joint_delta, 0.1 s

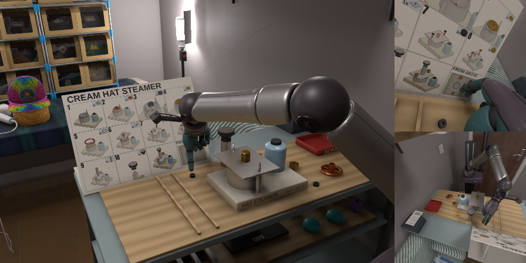R joints -48 50 -40 65 -3 50 60, 686 209 77, 3 -2 -100, 84 -54 4, 96, tips 15 -12 123, 24 105 124, 6 105 125, -10 40 66, -22 39 59. Torso joints 592. Base. Camera -161 690 586, 79 -47 -40, -52 -85 -2

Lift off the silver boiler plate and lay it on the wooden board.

R501467508525495485464477t500517501i500483501m500486500r500500500l500500500 B500500500
